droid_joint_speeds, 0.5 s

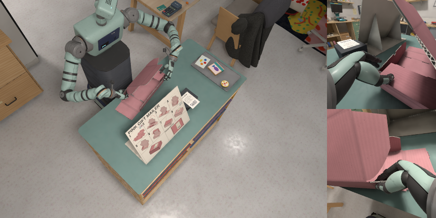R joints 32 50 -7 120 107 -88 95, 467 -148 879, -31 81 -50, 90 8 -43, 0, tips 10 34 104, 18 41 104, 3 49 105. L joints 54 56 -27 101 112 -65 46, 551 120 902, -28 -65 -70, -91 41 -2, 47, tips 24 -25 104, 18 -88 105, 3 -81 105. Torso joints 152. Base. Camera 1184 -609 2239, -29 36 -89, 71 70 5

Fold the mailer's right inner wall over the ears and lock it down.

[0.00, 0.00, 0.00, 0.00, 0.00, 0.00, 0.00, 1.00, 0.000, 0.000, 0.000, 0.000, 0.000, 0.000, 0.000, 0.000, 0.000, -0.13, -0.15, 0.20, -0.06, 0.18, 0.01, -0.80, 0.44, 0.000, 0.000, 0.000, 0.000, 0.000, 0.000, 0.000, 0.000, 0.000, 0.000, 0.000, 0.000, 0.000]
